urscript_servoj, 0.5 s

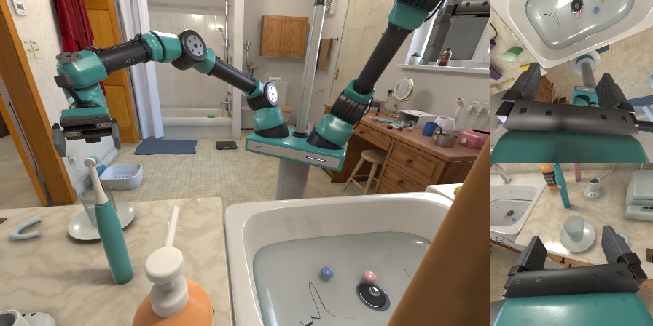R joints 11 55 48 53 58 86, 863 -285 1011, 53 76 -37, 82 -57 0, 94. L joints -5 27 69 -20 86 6, 647 368 1214, 0 0 -100, 0 -100 0, 94. Camera 1130 218 1199, -82 -38 -44, -44 90 4
servoj([0.1838, 0.9541, 0.8327, 0.9280, 1.0053, 1.4943]) # right
rq_move(0) # right
servoj([-0.0834, 0.4694, 1.2093, -0.3480, 1.4963, 0.1134]) # left
rq_move(0) # left

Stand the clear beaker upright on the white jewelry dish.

halt
